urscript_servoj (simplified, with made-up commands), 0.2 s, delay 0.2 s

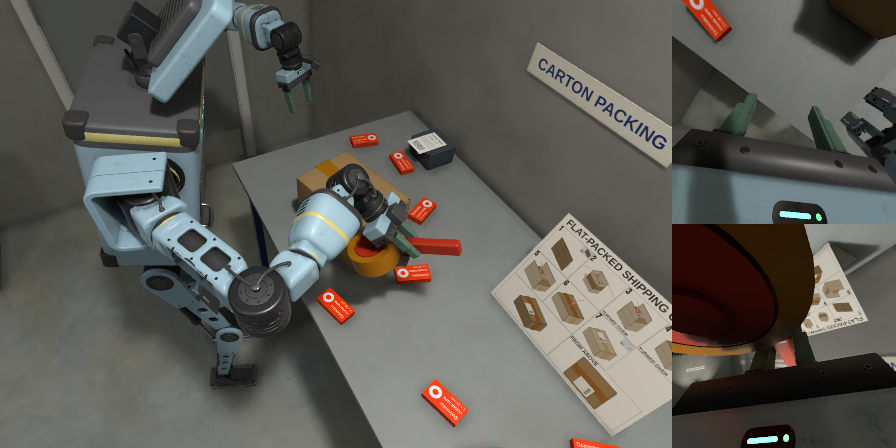R joints 101 56 -86 113 39 -91 -94, 561 -354 295, 68 -41 -60, 51 86 -1, 22. L joints 107 75 -90 127 93 -82 8, 371 309 230, 15 -14 -98, -70 -71 0, 70. Torso joints 505. Base. Camera 280 -916 1066, 12 64 -76, 99 -15 2
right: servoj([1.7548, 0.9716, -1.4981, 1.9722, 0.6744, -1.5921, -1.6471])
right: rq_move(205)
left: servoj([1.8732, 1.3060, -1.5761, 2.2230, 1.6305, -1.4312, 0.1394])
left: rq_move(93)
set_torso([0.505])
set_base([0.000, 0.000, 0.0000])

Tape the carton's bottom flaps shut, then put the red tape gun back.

right: servoj([1.6480, 1.1004, -1.4887, 1.8577, 0.8069, -1.6423, -1.4212])
right: rq_move(255)
left: servoj([1.8740, 1.3072, -1.5757, 2.2235, 1.6308, -1.4317, 0.1386])
